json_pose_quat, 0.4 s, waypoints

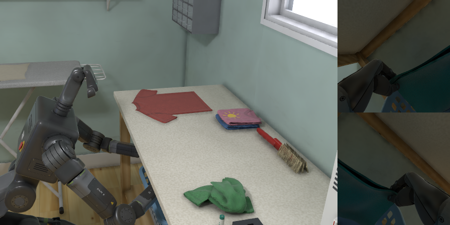R 780 -112 558, 71 0 -70, 70 0 71, 3, tips 17 34 126, 24 53 126, 4 52 127, -13 49 123, -28 49 109. L 779 140 558, 71 0 -70, -70 0 -71, 3, tips 15 -33 125, 22 -52 126, 4 -49 125, -13 -47 122, -28 -88 110. Base. Camera 129 -1595 1638, 27 87 -40, 96 -28 3
{"right": {"position": [0.780, -0.112, 0.558], "rotation": [0.273, 0.653, 0.652, 0.272], "gripper": 0.003, "thumb": [0.017, 0.034, 0.126], "index": [0.024, 0.053, 0.126], "middle": [0.004, 0.052, 0.127], "ring": [-0.013, 0.049, 0.123], "little": [-0.028, 0.049, 0.109]}, "left": {"position": [0.779, 0.140, 0.558], "rotation": [0.272, -0.651, 0.654, -0.274], "gripper": 0.003, "thumb": [0.015, -0.033, 0.125], "index": [0.022, -0.052, 0.126], "middle": [0.004, -0.049, 0.125], "ring": [-0.013, -0.047, 0.122], "little": [-0.028, -0.088, 0.110]}, "base": [0.000, 0.000, 0.000]}

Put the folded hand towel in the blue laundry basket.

{"right": {"position": [0.805, -0.111, 0.524], "rotation": [0.251, 0.662, 0.661, 0.249], "gripper": 0.000, "thumb": [0.017, 0.060, 0.117], "index": [0.020, 0.038, 0.120], "middle": [0.004, 0.046, 0.123], "ring": [-0.012, 0.048, 0.122], "little": [-0.028, 0.050, 0.109]}, "left": {"position": [0.804, 0.140, 0.523], "rotation": [0.251, -0.659, 0.663, -0.251], "gripper": 0.000, "thumb": [0.017, -0.055, 0.117], "index": [0.020, -0.040, 0.121], "middle": [0.004, -0.045, 0.123], "ring": [-0.012, -0.046, 0.121], "little": [-0.027, -0.089, 0.110]}}
